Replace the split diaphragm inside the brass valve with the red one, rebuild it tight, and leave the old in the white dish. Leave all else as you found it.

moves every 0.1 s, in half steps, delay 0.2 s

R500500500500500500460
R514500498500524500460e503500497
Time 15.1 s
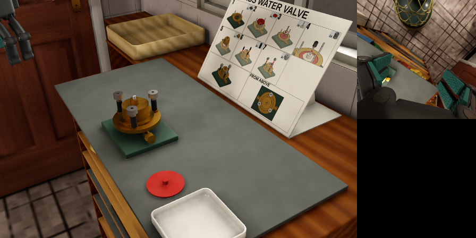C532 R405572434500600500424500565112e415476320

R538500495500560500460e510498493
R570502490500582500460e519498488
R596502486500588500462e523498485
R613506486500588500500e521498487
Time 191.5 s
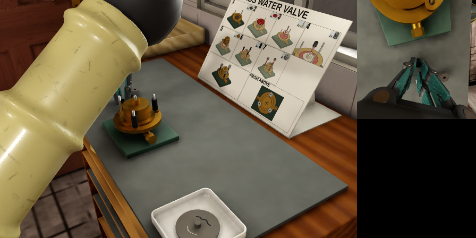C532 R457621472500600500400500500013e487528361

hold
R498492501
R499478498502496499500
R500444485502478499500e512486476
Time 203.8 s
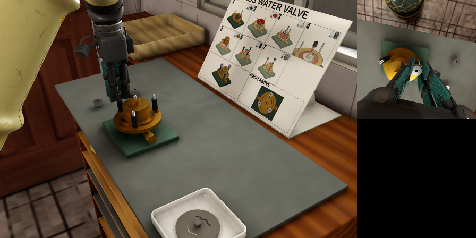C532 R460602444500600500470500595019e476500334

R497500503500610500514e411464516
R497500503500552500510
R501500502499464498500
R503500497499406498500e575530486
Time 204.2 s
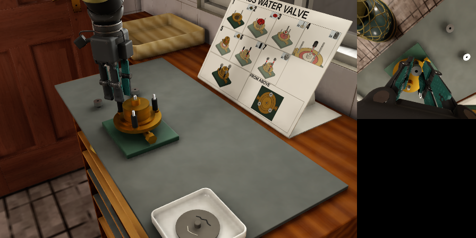C532 R460602444500600500546500589033e458491336

R503500497500390500500
R500500500500388500500e586544489
R498500501500390500500
R500500500500390500500e576550494
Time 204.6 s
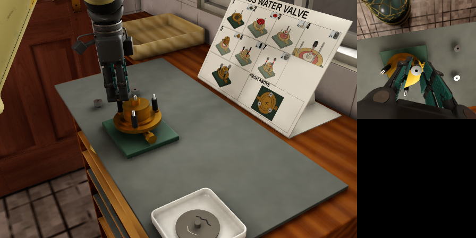C532 R460602444500600500481500598030e469496334

R500500500500390500500
R500500500500390500500e568552499
R498500501500390500500
R500500500500390500500e557554502
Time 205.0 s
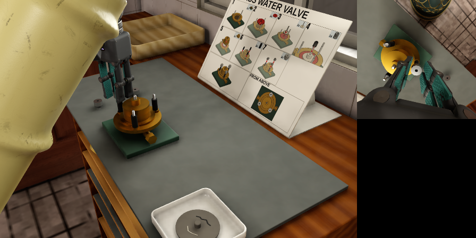C532 R460602444500600500415500552030e485506333

R500500500500390500500
R500500500500390500500e547554505
R500500500499390498500
R500502500499390498500e542552507
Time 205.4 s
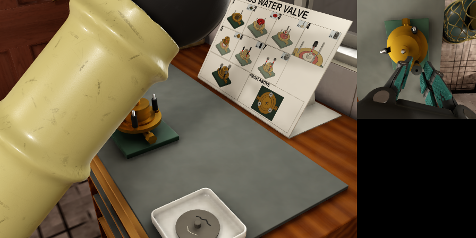C532 R460602444500600500404500472030e498517333

R498502501500388500500
R500502500500388500500e534550509
R500500500500390500500
R498500501500392500500e528546509
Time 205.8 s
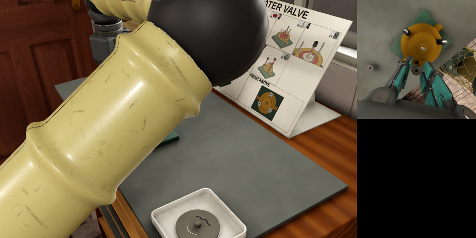C532 R460602444500600500456500410030e507528334

R498500501500394500500
R500502500500394500500e521542508
R499500498500394500500e519542509
R499500498499394498500e517540509
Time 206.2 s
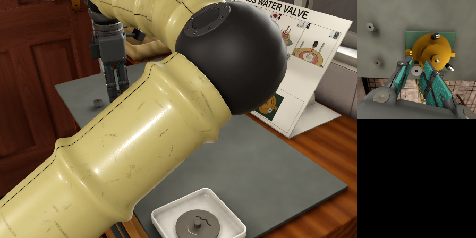C532 R460602444500600500535500406030e512538336

R500500500500396500500
R498502501500396500500e515538510
R498500501500394500500
R500502500500408500482e511532509
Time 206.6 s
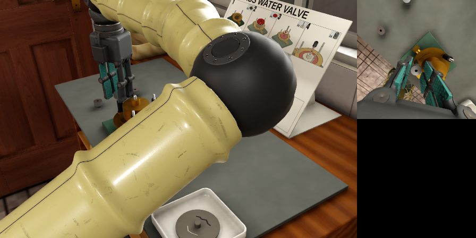C532 R460602444500600500591500459030e516546338

R500500500500446500500
hold
hold
hold
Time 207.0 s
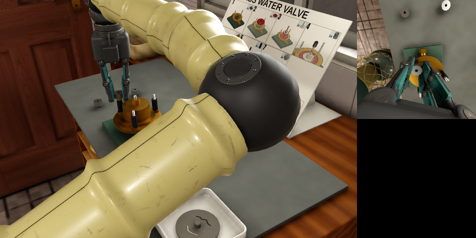C532 R460602444499600500599501513021e519553339

hold
hold
R500500500499544498500e495486497
R500500500500588500500
R500500500500604500500e487464491
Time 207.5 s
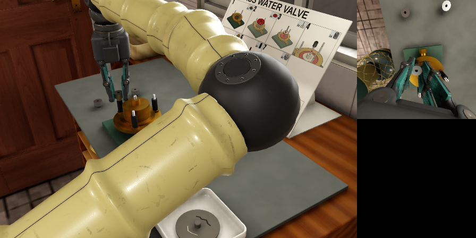C532 R460602444499600500600501508020e519553340

R500500500500606500500e485466492
R500500500500606500500
R500500500500606500500e483462492
R500500500500606500500
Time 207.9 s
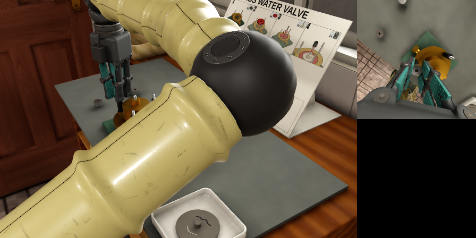C532 R460602444500600500577500437020e516546338

R500500500500606500500e479460494
R500500500498608501500
R500500500498610501500e475458493
R500500500500610500500
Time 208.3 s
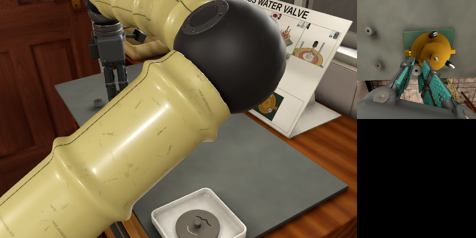C532 R460602444500600500508500400020e512537336

R498500501500610500500e469454494
R498500501499610498500
R498500501500612500500e462452497
R498500501498610501500
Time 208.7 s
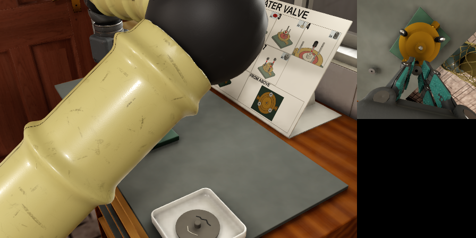C532 R460602444500600500432500427020e506528334

R498500501498610501500e456452498
R498500501500610500500
R498500501500610500500e448450499
R498500501500612500500
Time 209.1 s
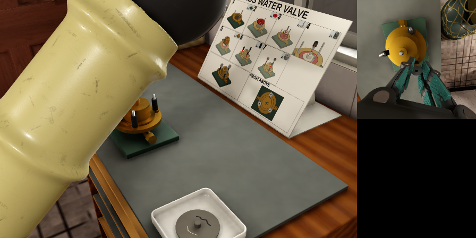C532 R460602444500600500400500501020e497517333

R498500501500612500500e438450504
R498500501498610501500
R499500502498610501500e431454506
R498500501500610500500
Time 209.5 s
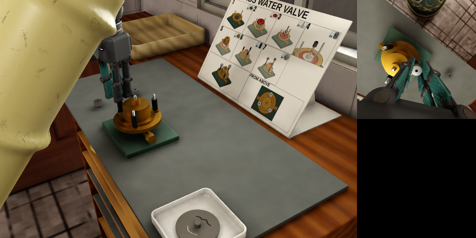C532 R460602444500600500434500575020e485505333

R498500501500610500500e419456509
R496500501500610500500
R496500501500610500514e410462514
R497500503499554498510
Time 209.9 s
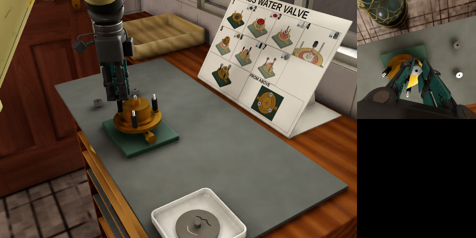C532 R460602444499600500511500599020e469496334

R499500502499464498500e530512495
R504500499500406500500
R505500496500390500500e590540486
R498498501500388500500
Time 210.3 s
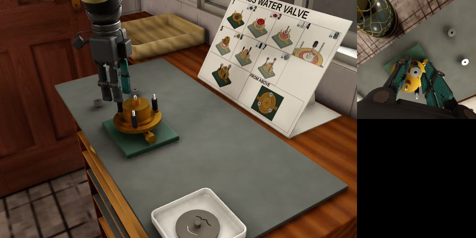C532 R460602444500600500523500597034e461492336

R496500501500390500506e579548493
R500502500500390500500
R502502499500390500500e570552496
R500500500500390500500
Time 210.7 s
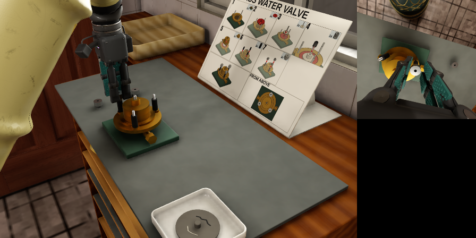C532 R460602444500600500443500582030e479502333

R500500500500390500500e561554501
R500500500500390500500
R500500500500390500500e551554504
R498500501499390498500
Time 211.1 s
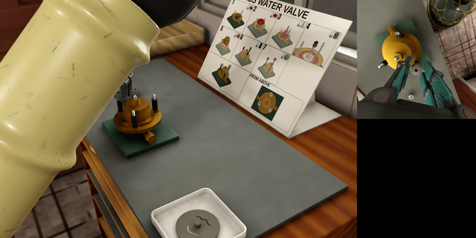C532 R460602444500600500401500513030e493513333

R500500500500390500500e543552506
R498500501500390500500
R502502499500388500500e538552508
R500502500500388500500
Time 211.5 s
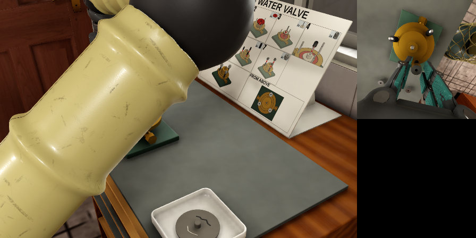C532 R460602444500600500423500436030e503524334

R500502500500390500500e529548508
R498500501500392500500
R498500501500394500500e524544510
R498500501500394500500
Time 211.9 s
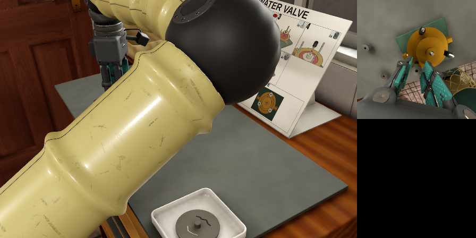C532 R460602444500600500496500400030e510534335

R500502500500394500500e519542509
R499500498502396499500
R499500498500396500500e517540508
R500500500499394498500
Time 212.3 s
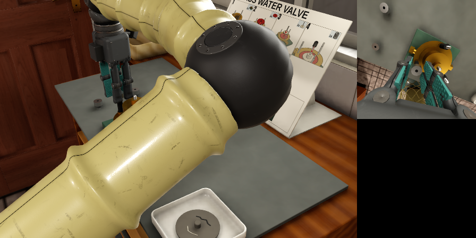C532 R460602444500600500569500427030e515543337

R501502502499394498500e514538511
R498500501500408500481
R499500498500448500500
R500500500500482500500
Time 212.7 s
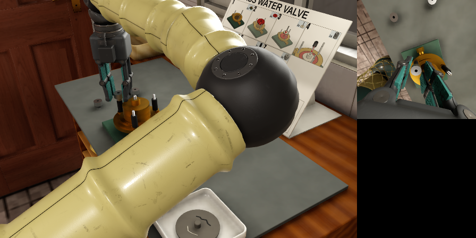C532 R460602444500600500600500497030e518551339

R500500500
hold
hold
hold
hold
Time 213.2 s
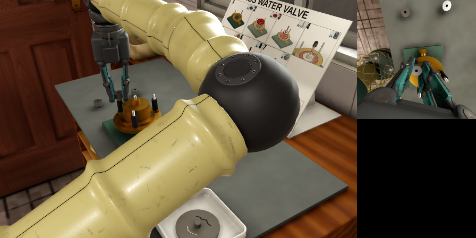C532 R460602444500600500599500513020e519553340

R500500500500544500500e497490497
R500500500500588500500
R500500500500606500500e489466491
R500500500500606500500
R500500500500606500500e485464492
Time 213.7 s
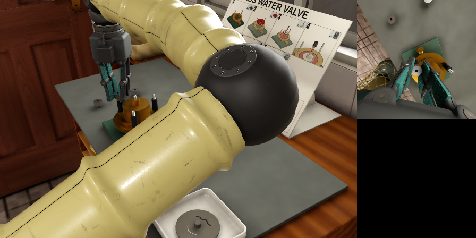C532 R460602444500600500596500471020e518550339

R500500500500606500500
R500500500500606500500e483464492
R500500500500606500500
R500500500500606500500e479460492
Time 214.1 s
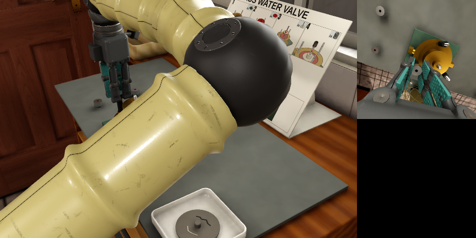C532 R460602444500600500546500411020e514542337

R500500500500608500500
R500500500500610500500e473456493
R500500500500612500500
R498500501500612500500e467452493
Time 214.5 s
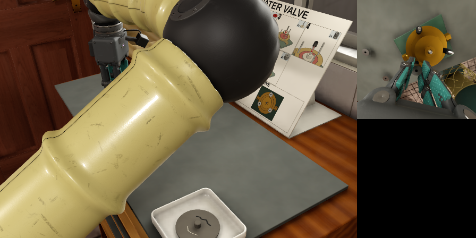C532 R460602444500600500468500405020e510533335

R498500501500610500500
R498500501500610500500e461452495
R498500501500612500500
R498500501498610501500e453450497
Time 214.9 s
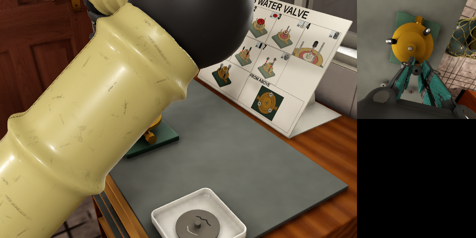C532 R460602444500600500408500460020e503523334

R498500501500610500500
R498500501500612500500e446450499
R498500501500610500500
R498500501500610500500e436450502
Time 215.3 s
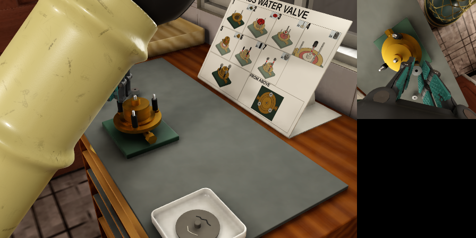C532 R460602444500600500409500542020e492512333

R498500501500610500500
R498500501500610500500e426454505
R498500501500610500500
R496500501500610500500e416458512
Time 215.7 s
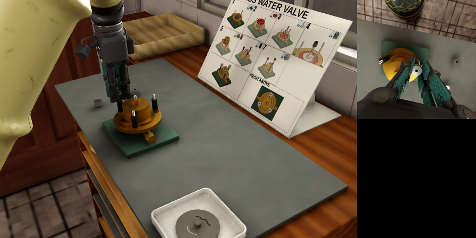C532 R460602444500600500470500595020e479501333

R496500501500610500514
R496500501499552498510
R498500501499464498500e529514498
R504500501500406500500
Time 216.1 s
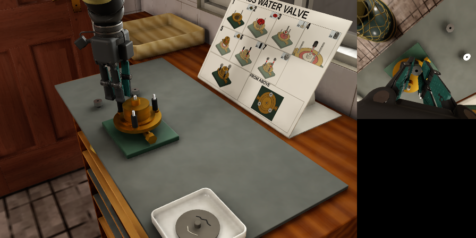C532 R460603444500600500546500589027e461492335

R506500498500390500500e588542489
R498498501499388498500
R496498501499390498500e578548496
R500500500500390500500
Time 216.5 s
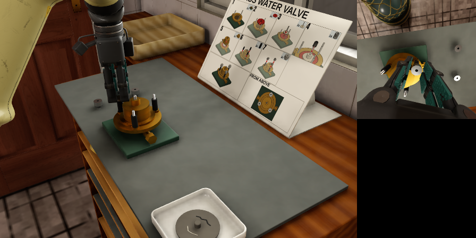C532 R460602444500600500481500598030e472497334

R504502499500390500500e570554498
R500500500500390500500
R498500501500390500500e557554502
R500502500500390500500
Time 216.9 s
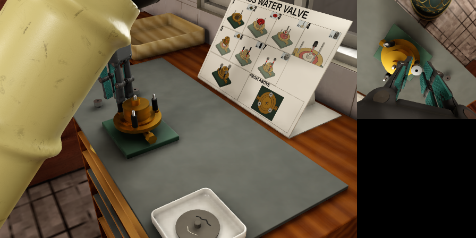C532 R460602444500600500415500552030e488508333

R500502500500390500500e550554506
R498500501499390498500
R500500500499390498500e540550507
R500500500500390500500
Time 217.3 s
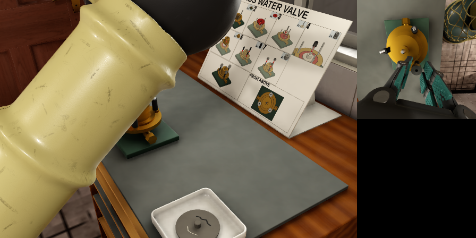C532 R460602444500600500404500472030e500519333

R500502500500390500500e536552508
R498500501500390500500
R498500501499390498500e528548510
R500500500499390498500
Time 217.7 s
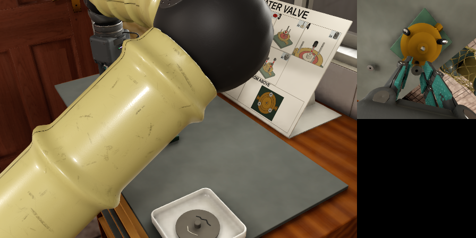C532 R460602444500600500456500410030e508530335

R499502498500392500500e524546510
R498500499500394500500
R500500500500396500500e517540509
R500500500500396500500
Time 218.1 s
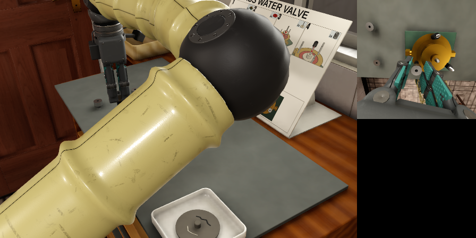C532 R460602444500600500536500407030e513540336

R500502500500394500500e515540510
R498500501499394498500
R500500500499396498500e512536511
R498500501500408500481
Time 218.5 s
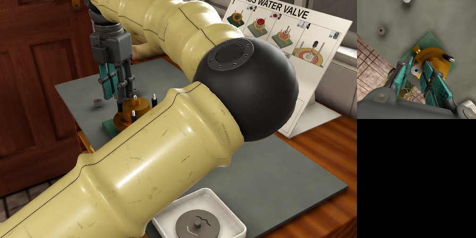C532 R460602444500600500592500460030e517548338

R500502500500446500500
R500500500500482500500
hold
R500500500
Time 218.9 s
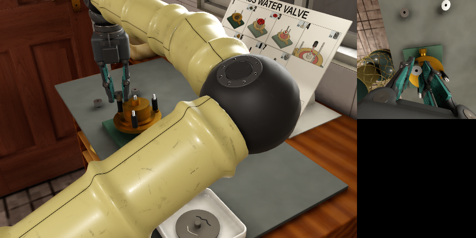C532 R460602444500600500599500512022e519553340

hold
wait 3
R500500500500544500500e498492499
R500500500500588500500
R500500500500604500500e489466491
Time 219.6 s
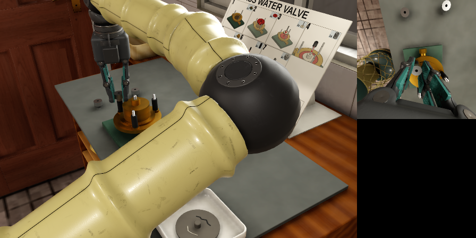C532 R460602444500600500599500512020e519553340

R500500500498606501500
R500500500498606501500e485464492
R500500500500606500500e485466492
R500500500500606500500
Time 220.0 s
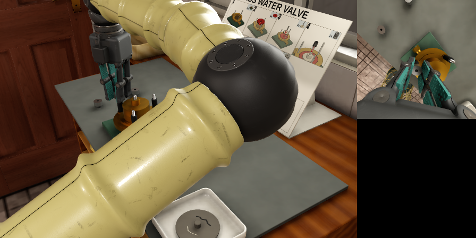C532 R460602444500600500583500444020e517547338

R500500500500606500500e483462491
R500500500500606500500
R500500500500604500500e479460492
R500500500500606500500
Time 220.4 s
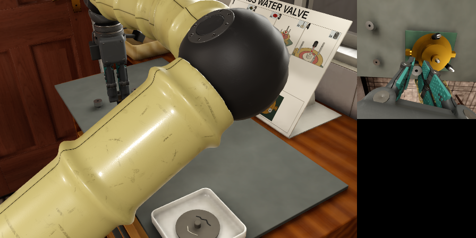C532 R460602444500600500518500402020e513539336

R500500500500608500500e471454494
R500500500500610500500e469456494
R500500500500610500500
R498500501498612501500e462450497
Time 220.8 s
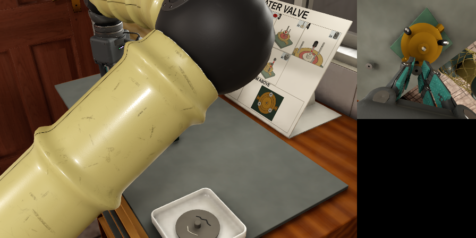C532 R460603444500600500442500419020e508529335

R498500501498612501500
R498500501498610501500e456452498
R498500501498610501500
R498500501500610500500e446450499
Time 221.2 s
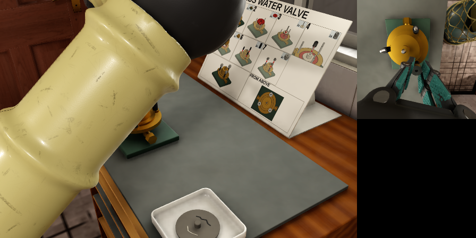C532 R460603444500600500401500489020e499519333

R498500501500610500500
R498500501500612500500e437450504
R498500501498610501500
R498500501498610501500e427452507
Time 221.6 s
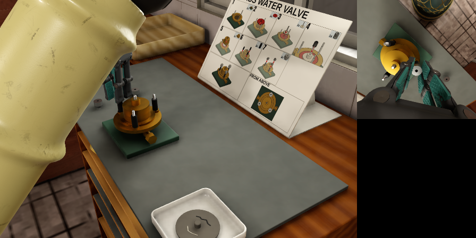C532 R460603444500600500425499566020e488508333

R498500501500610500500e423454508
R498500501499560498514
R498500501499474498510
R498500501499410498500e563538496
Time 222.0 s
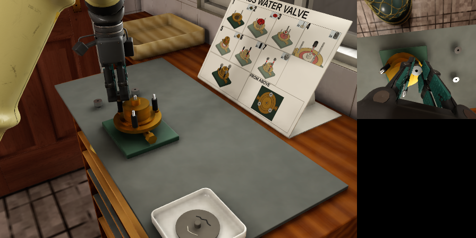C532 R460603444499600500498500600020e473498334

R502500499500390500500
R502500499500388500500e574552497
R498498501500390500500
R500500500500390500500e561554501
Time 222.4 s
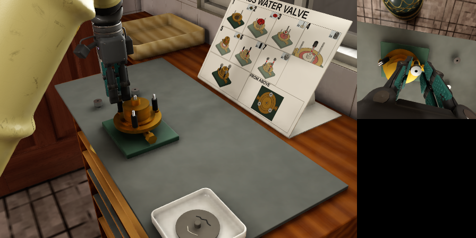C532 R460603444500600500454500589030e482503333

R500500500500390500500e559556501
R500500500500390500500
R501500502499390498500e547552505
R498502501499390498500
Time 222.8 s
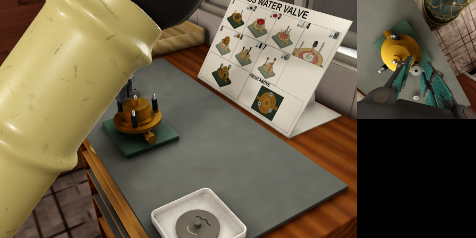C532 R460603444500600500403500526030e495515333

R500502500500390500500e542552507
R500500500500390500500
R500500500500390500500e533550507
R498500501500388500500
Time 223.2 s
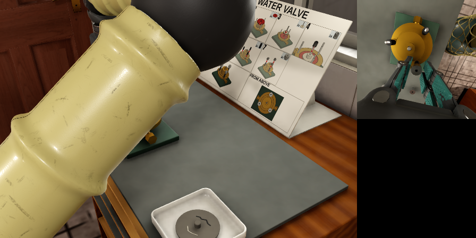C532 R460603444500600500416500446030e505525334

R500502500500390500500e528548509
R500500500500392500500
R498502501500392500500e524544510
R498500501500394500500
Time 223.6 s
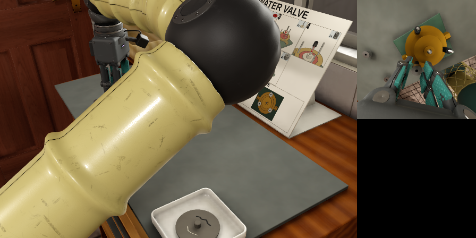C532 R460602444500600500484500401030e511536336

R500500500499394498500e519540509
R499500498500396500500
R499502498500396500500e515538508
R500500500500394500500e513538509
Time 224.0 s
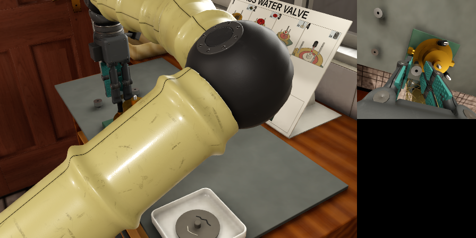C532 R460602444500600500560500420030e516544338

R500500500500394500500e512538511
R498500501500406500481
R498500501500442500500
R498500501500478500500
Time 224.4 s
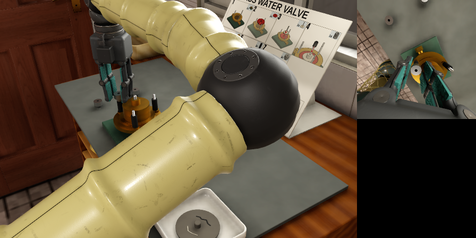C532 R460602444500600500599500486030e519552339

R500500500
hold
hold
hold
